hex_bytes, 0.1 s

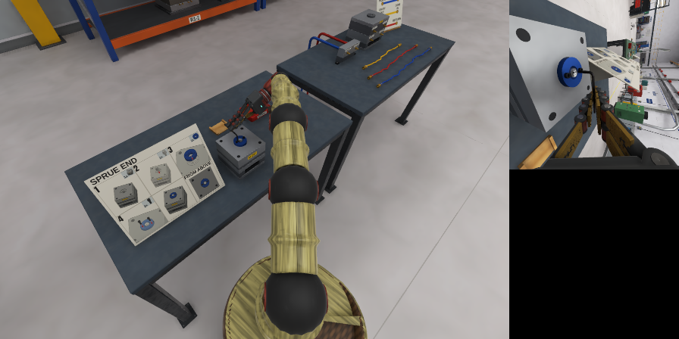R -96 723 797, -74 46 -50, -38 -89 -26, 5. Camera 909, 0 79 61, 100 0 0

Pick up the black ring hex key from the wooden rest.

81280C7FE800801800FFF
